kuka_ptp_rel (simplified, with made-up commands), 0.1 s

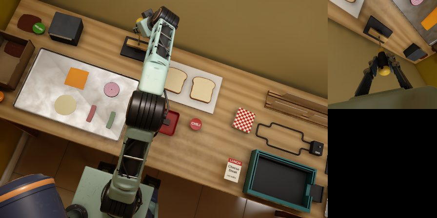R joints -1 34 5 80 22 48 -58, 676 140 228, 30 35 -89, -77 64 -1, 32. Torso joints 391. Base. Camera 68 -12 1327, 27 -3 -96, 29 -95 11

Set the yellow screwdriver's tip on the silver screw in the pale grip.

PTP_REL {A1 -1.28, A2 -0.78, A3 -1.18, A4 1.45, A5 -0.18, A6 -1.89, A7 3.59}
GRIP(0.0)
